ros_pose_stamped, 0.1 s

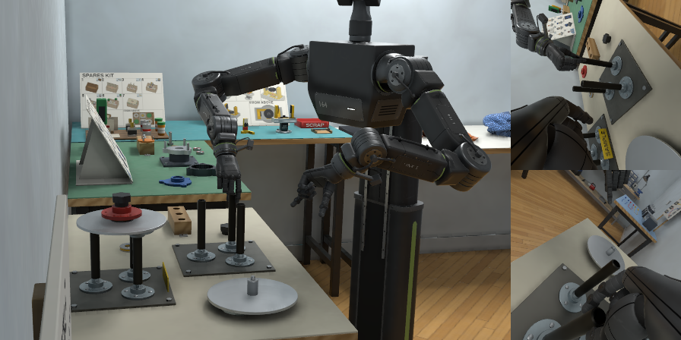R 463 -38 151, 0 0 -100, 42 91 0, 3, tips 4 27 104, 22 49 106, 5 37 59, -8 35 52, -18 34 47. L 481 285 201, 57 0 -82, 0 100 0, 61, tips 13 11 103, 13 -89 104, 5 -37 63, -8 -34 56, -18 -33 50. Base. Camera 1575 1510 649, -59 -78 -21, -80 60 2
right_pose: {position: {x: 0.4631, y: -0.0377, z: 0.1507}, orientation: {x: -0.217, y: -0.976, z: -0.001, w: 0.001}}
right_gripper: {position: 0.0033}
right_thumb: {thumb_x: 0.0037, thumb_y: 0.0270, thumb_z: 0.1045}
right_index: {index_x: 0.0220, index_y: 0.0487, index_z: 0.1059}
right_middle: {middle_x: 0.0050, middle_y: 0.0373, middle_z: 0.0589}
right_ring: {ring_x: -0.0084, ring_y: 0.0347, ring_z: 0.0520}
right_little: {little_x: -0.0184, little_y: 0.0340, little_z: 0.0472}
left_pose: {position: {x: 0.4813, y: 0.2849, z: 0.2015}, orientation: {x: 0.001, y: 0.954, z: 0.000, w: 0.301}}
left_gripper: {position: 0.0608}
left_thumb: {thumb_x: 0.0127, thumb_y: 0.0106, thumb_z: 0.1032}
left_index: {index_x: 0.0126, index_y: -0.0888, index_z: 0.1038}
left_middle: {middle_x: 0.0048, middle_y: -0.0368, middle_z: 0.0627}
left_ring: {ring_x: -0.0084, ring_y: -0.0337, ring_z: 0.0558}
left_little: {little_x: -0.0183, little_y: -0.0327, little_z: 0.0503}
base: {forward: 0.0000, left: 0.0000, turn_left: 0.000}

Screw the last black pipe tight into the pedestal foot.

right_pose: {position: {x: 0.4633, y: -0.0380, z: 0.1506}, orientation: {x: -0.217, y: -0.976, z: -0.001, w: 0.001}}
right_gripper: {position: 0.0000}
right_thumb: {thumb_x: 0.0148, thumb_y: 0.0350, thumb_z: 0.1014}
right_index: {index_x: 0.0167, index_y: 0.0411, index_z: 0.1019}
right_middle: {middle_x: 0.0050, middle_y: 0.0372, middle_z: 0.0580}
right_ring: {ring_x: -0.0085, ring_y: 0.0346, ring_z: 0.0520}
right_little: {little_x: -0.0182, little_y: 0.0340, little_z: 0.0474}
left_pose: {position: {x: 0.4814, y: 0.2848, z: 0.2014}, orientation: {x: 0.001, y: 0.954, z: 0.000, w: 0.301}}
left_gripper: {position: 0.0613}
left_thumb: {thumb_x: 0.0126, thumb_y: 0.0103, thumb_z: 0.1033}
left_index: {index_x: 0.0130, index_y: -0.0890, index_z: 0.1042}
left_middle: {middle_x: 0.0048, middle_y: -0.0367, middle_z: 0.0626}
left_ring: {ring_x: -0.0090, ring_y: -0.0339, ring_z: 0.0558}
left_little: {little_x: -0.0181, little_y: -0.0325, little_z: 0.0507}
base: {forward: 0.0000, left: -0.0001, turn_left: 0.000}
